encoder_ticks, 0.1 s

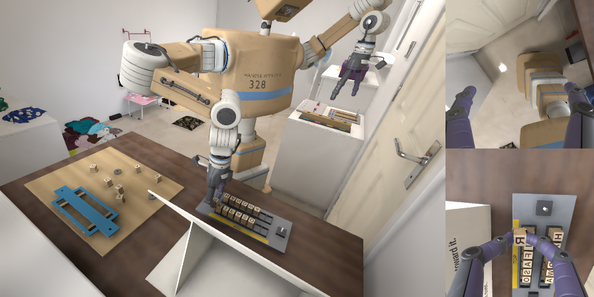R joints 98 57 -113 114 -72 -5 26, 329 -368 812, -1 -1 -100, -49 87 0, 11, tips 0 -14 145, 0 14 146. L joints 149 27 -112 118 -71 47 -91, 309 201 1090, 0 0 -100, 0 -100 0, 126, tips 0 75 146, 0 -74 147. Torso joints 462. Base. Camera 694 -632 1292, -68 50 -54, 54 84 10
3161,2699,759,3349,1224,1997,2348,11,0,-14,145,0,14,146,3739,2351,776,3388,1237,2579,1014,126,0,75,146,0,-74,147,462,0,0,2048

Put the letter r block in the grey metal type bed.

3142,2561,787,3223,1229,2035,2367,0,0,14,129,0,-28,117,3739,2351,776,3389,1238,2579,1015,126,0,75,146,0,-74,147,462,0,0,2048
